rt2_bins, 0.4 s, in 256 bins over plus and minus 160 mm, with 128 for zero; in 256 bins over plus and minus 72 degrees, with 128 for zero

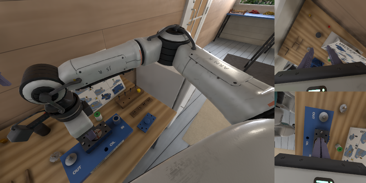R 346 63 926, 0 0 -100, 93 36 0, 3. L 540 282 1087, 0 0 -100, 91 -41 0, 54. Base. Camera 143 -34 1311, 63 -29 -72, -42 -91 0

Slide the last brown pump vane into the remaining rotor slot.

0 128 128 126 128 128 128 170 128 128 128 128 128 128 146 128 128 128
